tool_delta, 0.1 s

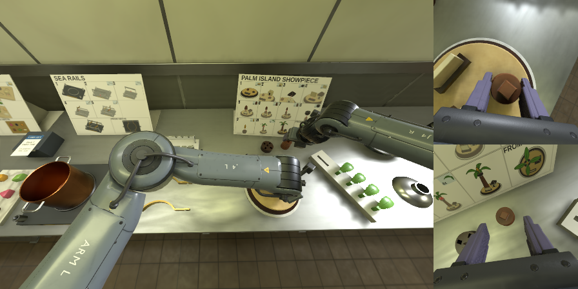R 350 539 392, 14 88 46, 96 0 -29, 58. L 279 563 172, 45 87 17, 35 0 -94, 45. Base. Camera 636, 0 83 56, 100 0 0

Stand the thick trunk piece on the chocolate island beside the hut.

L500500500499500500515
